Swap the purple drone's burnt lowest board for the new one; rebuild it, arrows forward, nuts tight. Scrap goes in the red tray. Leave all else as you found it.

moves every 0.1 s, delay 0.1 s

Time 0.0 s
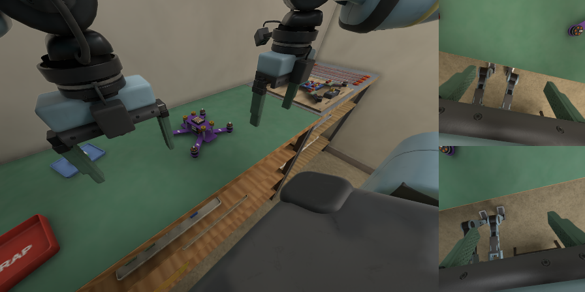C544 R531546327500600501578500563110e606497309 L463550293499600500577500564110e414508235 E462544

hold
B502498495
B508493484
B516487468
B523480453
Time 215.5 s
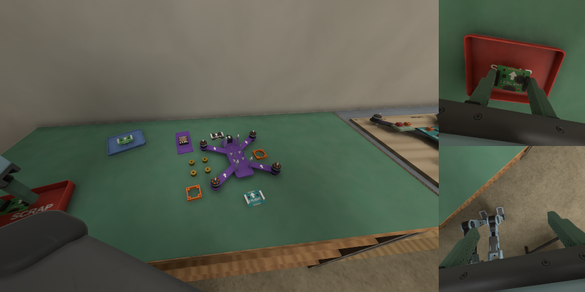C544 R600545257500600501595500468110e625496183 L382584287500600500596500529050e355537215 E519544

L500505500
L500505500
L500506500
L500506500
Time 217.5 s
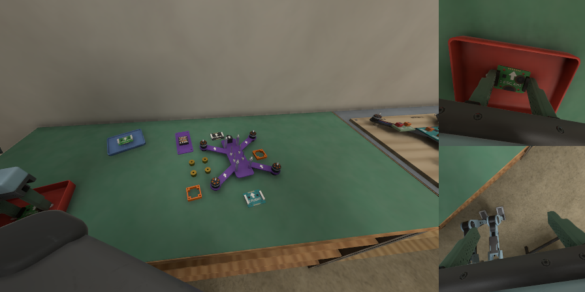C544 R600545257500600501595500468110e625496184 L382593287500600500596500529050e356537215 E519544

hold
hold
L500500500500500500511
hold
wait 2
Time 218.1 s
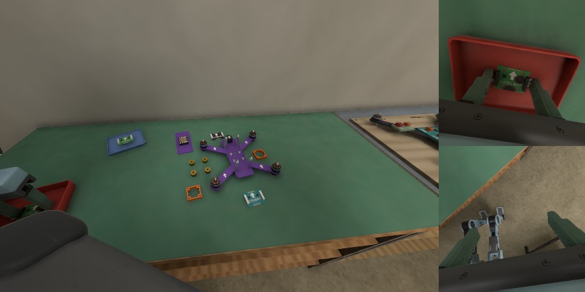C544 R600545257500600501595500468110e625496184 L383593287500600500596500529061e356537215 E519544

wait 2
L500488500500500500504
L501476502
L504472512500498500500
L509475524500497500500
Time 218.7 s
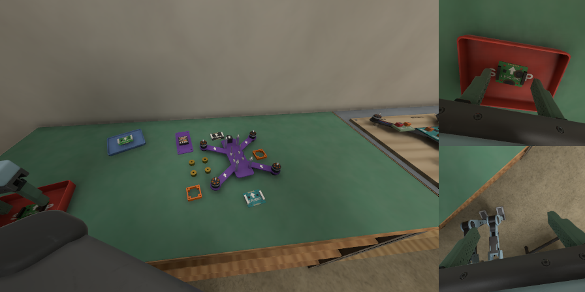C544 R600545257500600501595500468110e625496184 L383585289500600500595500530065e355536218 E519544

L514485536500496500500e495503547
L518495544500495500500e497507556
L519499547500495500500
L519500547500495500500
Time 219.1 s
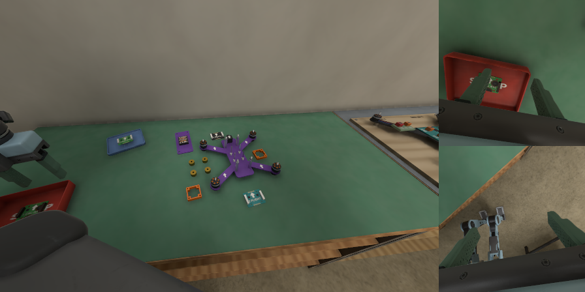C544 R600545257500600501595500468110e625496183 L390581307500600500593500537065e354537240 E519544

L519500546500495500500
L519501546501495500500
L519501546501495500500
L518500546501494500500
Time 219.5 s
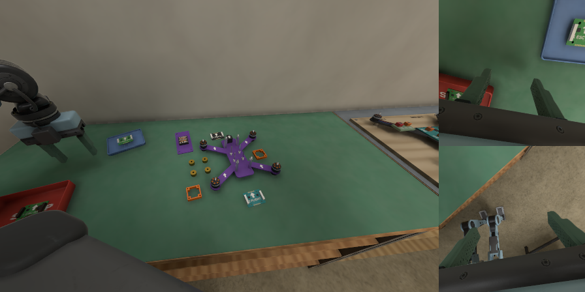C544 R600545257500600501595500468110e625496183 L398581327500600500590500544065e358540262 E519544

L518500546500494500500
L519501546500495500500
L518503544501496500500e524505538
L515505539501496500500
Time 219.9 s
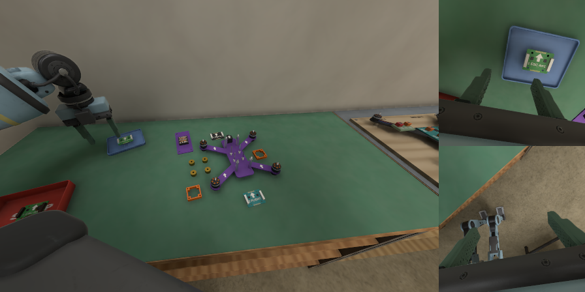C544 R600545257500600501595500468110e625496183 L405582347500600499586500551065e368544282 E519544

L510509526501497500500
L505514512
L501510504
hold
